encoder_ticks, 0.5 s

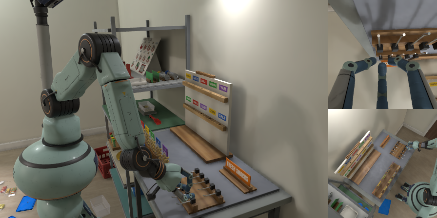R joints 65 47 109 -87 -48 -26, 366 -423 101, 74 3 -67, 34 84 42, 22, tips 0 -25 147, 20 11 146, 8 -5 130. Torso joints 312. Base. Camera 20 -1072 636, 35 88 -31, 92 -38 -4
2792,2586,3291,1060,1505,1750,22,0,-25,147,20,11,146,8,-5,130,312,0,0,2048

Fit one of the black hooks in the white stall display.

2787,2638,3264,1092,1507,1718,22,0,-24,147,20,11,147,8,-5,130,312,0,0,2048
